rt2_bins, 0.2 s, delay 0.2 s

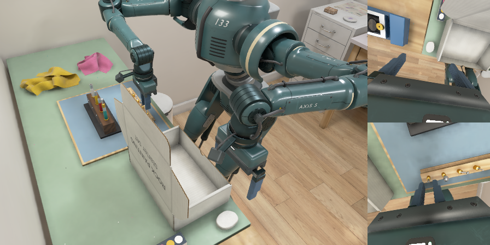R 345 -66 88, 0 0 -100, -3 -100 0, 21. L 365 461 249, 0 0 -100, 0 -100 0, 110. Base. Camera 699 762 801, -40 -63 -67, -85 52 2

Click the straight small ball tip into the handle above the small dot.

0 128 128 119 127 127 128 221 128 128 128 128 128 128 0 128 128 128
